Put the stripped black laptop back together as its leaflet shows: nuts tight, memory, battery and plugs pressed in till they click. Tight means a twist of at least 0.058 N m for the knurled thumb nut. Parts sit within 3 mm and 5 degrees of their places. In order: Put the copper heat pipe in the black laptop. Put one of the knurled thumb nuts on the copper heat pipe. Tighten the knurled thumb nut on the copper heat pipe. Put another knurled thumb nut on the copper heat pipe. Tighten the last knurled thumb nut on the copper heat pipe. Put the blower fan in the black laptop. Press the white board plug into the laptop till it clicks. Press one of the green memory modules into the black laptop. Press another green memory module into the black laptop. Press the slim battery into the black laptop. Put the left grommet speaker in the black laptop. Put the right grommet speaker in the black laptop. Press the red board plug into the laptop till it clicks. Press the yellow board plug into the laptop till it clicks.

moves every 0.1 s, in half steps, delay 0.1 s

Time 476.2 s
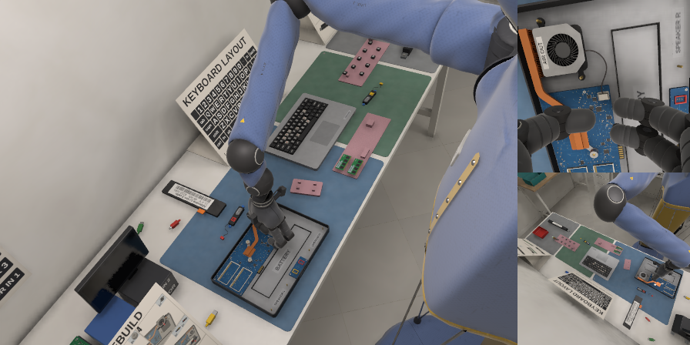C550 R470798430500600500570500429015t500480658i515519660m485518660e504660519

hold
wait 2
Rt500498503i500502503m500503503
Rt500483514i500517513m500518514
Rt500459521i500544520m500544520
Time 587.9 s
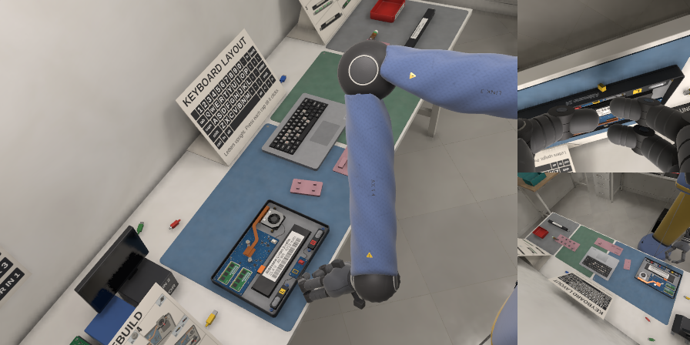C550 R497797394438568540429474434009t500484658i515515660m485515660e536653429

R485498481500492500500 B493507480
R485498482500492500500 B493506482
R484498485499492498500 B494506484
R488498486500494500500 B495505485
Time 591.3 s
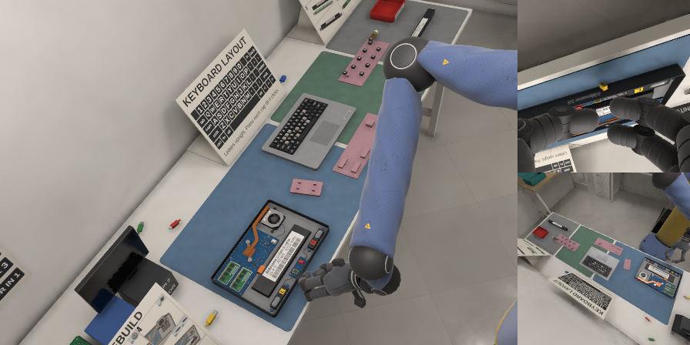C550 R497797394438568539429474434009t500484658i515515660m485515660e565673452

Re545552532
Re529534519
hold
R500498497
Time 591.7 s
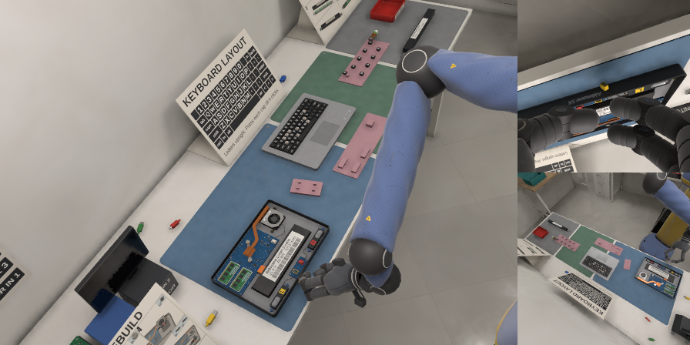C550 R497797394438568539429474434009t500484658i515515660m485515660e572681456

hold
hold
hold
Re518518510
Re538542522
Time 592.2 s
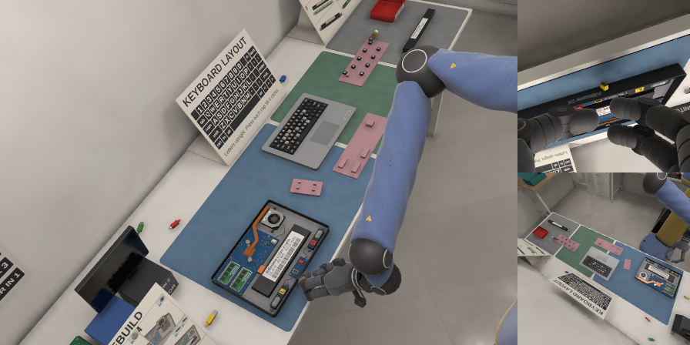C550 R497797394438568539430473434009t500484658i515515660m485515660e573683457

Re548554523
Re551556521
Re548552518
Re546546516
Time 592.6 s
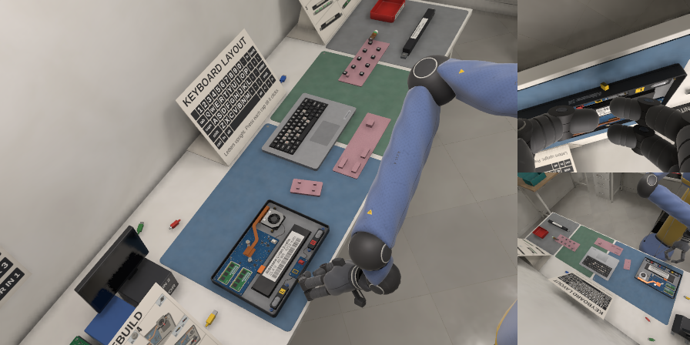C550 R497797394438568539429474434009t500484658i515515660m485515660e581694461

Re542540512
Re538534510
Re535528510
R501498499501500501500e534524509
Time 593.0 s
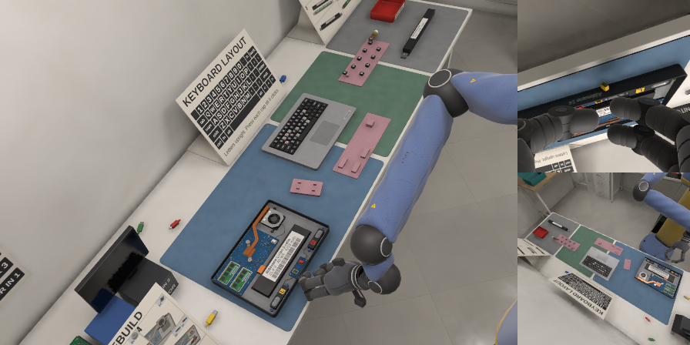C550 R497797394438568539429474434009t500484658i515515660m485515660e595710463

R500496497e528518509
Re527514510
Re525512509
R499498499501500501500e521510507
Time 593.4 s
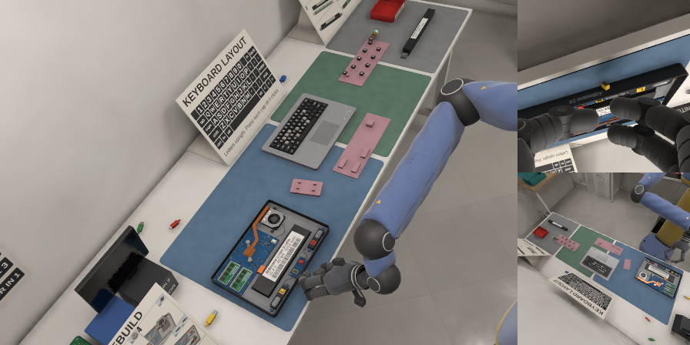C550 R497797394438568539429474434009t500484658i515515660m485515660e603718463

R490504498506506503500e504520490
R479508501510512504500
R475514500513514504500
R475518500513514504500
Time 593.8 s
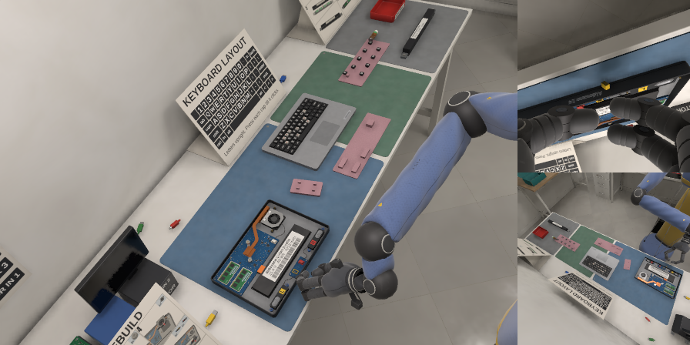C550 R495798395440566545426475437009t500484658i515515660m485515660e605725459

R479522501513514504500
R484524501511512503500
R493520501508510503500
R496514499506506503500
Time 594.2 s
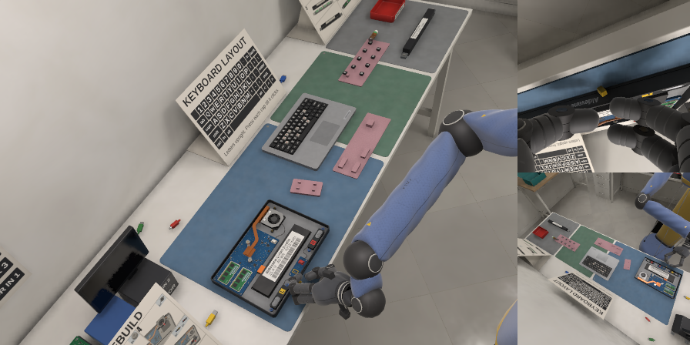C550 R490803396443560556421479443009t500484658i515515660m485515660e601731451

hold
hold
hold
R500500497
hold
